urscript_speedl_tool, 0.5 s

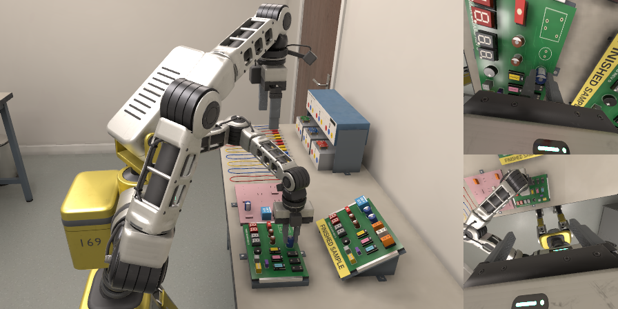R 87 316 822, 0 100 0, 12 0 -99, 110. L 185 747 899, 1 100 0, 100 0 8, 20. Base. Camera 793, 0 46 89, 100 -1 0

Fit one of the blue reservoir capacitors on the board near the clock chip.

speedl(in_tool([0.000, 0.000, 0.000, 0.00, 0.00, 0.00]), a=5) # right
rq_move(0) # right
speedl(in_tool([-0.001, 0.000, 0.023, 0.00, 0.00, 0.00]), a=5) # left
rq_move(255) # left
set_base([0.000, 0.000, 0.000])
